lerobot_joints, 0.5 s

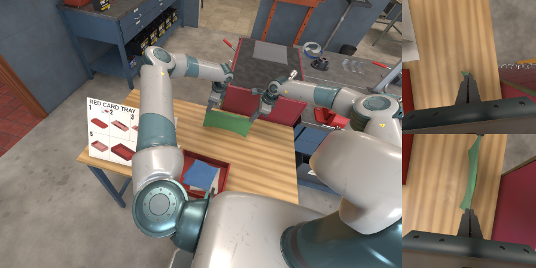R joints 99 5 -119 66 -68 57 -39, 738 39 929, 10 18 -98, 99 3 11, 2. L joints 102 30 -122 80 94 -70 -40, 728 282 928, 9 18 -98, 99 3 10, 2. Torso joints 727. Base. Camera -31 163 1650, 62 12 -78, 29 -95 8
{"right_j1.pos": 99.1, "right_j2.pos": 5.2, "right_j3.pos": -118.7, "right_j4.pos": 65.9, "right_j5.pos": -67.8, "right_j6.pos": 57.1, "right_j7.pos": -38.6, "right_grip.pos": 2, "left_j1.pos": 102.5, "left_j2.pos": 29.8, "left_j3.pos": -122.3, "left_j4.pos": 80.0, "left_j5.pos": 94.2, "left_j6.pos": -70.5, "left_j7.pos": -39.7, "left_grip.pos": 2, "t1.pos": 727.1, "forward.pos": 0.0, "left.pos": 0.0, "turn_left.pos": 0.0}

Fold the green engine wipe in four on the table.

{"right_j1.pos": 102.4, "right_j2.pos": 17.7, "right_j3.pos": -120.0, "right_j4.pos": 75.8, "right_j5.pos": -70.4, "right_j6.pos": 55.6, "right_j7.pos": -41.6, "right_grip.pos": 1, "left_j1.pos": 103.2, "left_j2.pos": 19.9, "left_j3.pos": -120.7, "left_j4.pos": 79.2, "left_j5.pos": 95.2, "left_j6.pos": -71.4, "left_j7.pos": -30.8, "left_grip.pos": 2, "t1.pos": 726.5, "forward.pos": 0.0, "left.pos": 0.1, "turn_left.pos": 0.0}
